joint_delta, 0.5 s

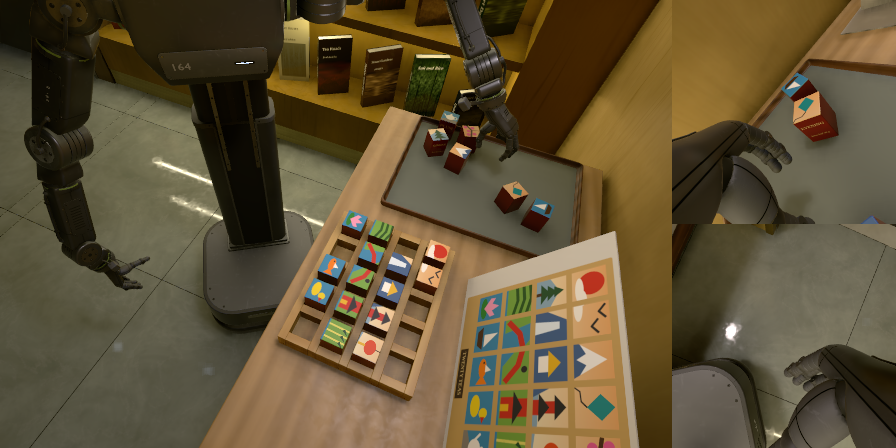R joints 5 32 -57 28 106 -33 11, 181 -329 551, -40 68 -61, 42 -45 -78, 81, tips 13 -10 103, 18 89 104, 3 90 105, -11 90 102, -24 88 86. L joints 81 127 -117 110 46 -27 56, 216 625 942, -1 -1 -100, -74 -68 1, 51, tips 13 -7 105, 20 -71 106, 6 -71 106, -8 -34 55, -18 -33 50. Torso joints 815. Base. Camera 840 77 1608, -57 15 -81, 20 98 4

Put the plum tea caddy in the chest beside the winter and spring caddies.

R502501495504495501511500t500500500i500500500r500500500 L500491498490505504499499t500500500i500500500m500500500r500500500l500500500 B463436606
